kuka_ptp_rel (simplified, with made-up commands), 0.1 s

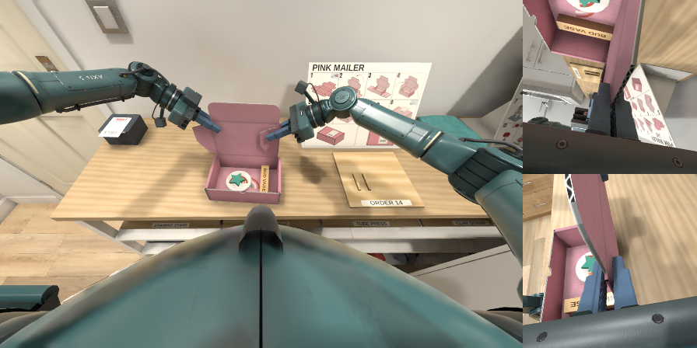R joints 64 34 -71 79 118 -53 -64, 540 -30 991, 4 85 -53, 100 -5 1, 9. L joints 93 39 -111 69 -28 60 -89, 554 131 1008, -5 -76 -65, 100 -7 0, 2. Torso joints 451. Base. Head 0 53. Camera 104 0 1371, 60 0 -80, 0 -100 0

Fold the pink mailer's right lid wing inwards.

R: PTP_REL {A1 -0.03, A2 -0.02, A3 0.03, A4 0.02, A5 -0.06, A6 0.00, A7 0.04}
R: GRIP(0.1)
L: PTP_REL {A1 0.09, A2 0.10, A3 0.02, A4 0.07, A5 -0.02, A6 0.07, A7 0.05}
L: GRIP(0.4)
